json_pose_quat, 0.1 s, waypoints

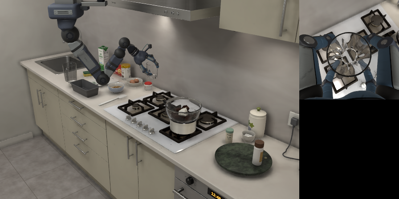R 488 111 1215, 69 16 -71, -33 -80 -50, 81, tips 0 -49 146, 44 1 146, 0 48 147, -49 1 147. Base. Camera 579 -1966 1903, -5 91 -40, 100 5 -1
{"arm": {"position": [0.488, 0.111, 1.215], "rotation": [0.185, -0.888, 0.254, -0.335], "gripper": 0.081, "thumb": [0.000, -0.049, 0.146], "index": [0.044, 0.001, 0.146], "middle": [0.000, 0.048, 0.147], "ring": [-0.049, 0.001, 0.147]}, "base": [0.000, 0.000, 0.000]}

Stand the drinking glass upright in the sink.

{"arm": {"position": [0.488, 0.111, 1.216], "rotation": [0.186, -0.888, 0.254, -0.336], "gripper": 0.067, "thumb": [0.000, -0.041, 0.146], "index": [0.029, 0.000, 0.143], "middle": [-0.001, 0.030, 0.143], "ring": [-0.032, 0.004, 0.144]}, "base": [-0.024, 0.022, 0.018]}
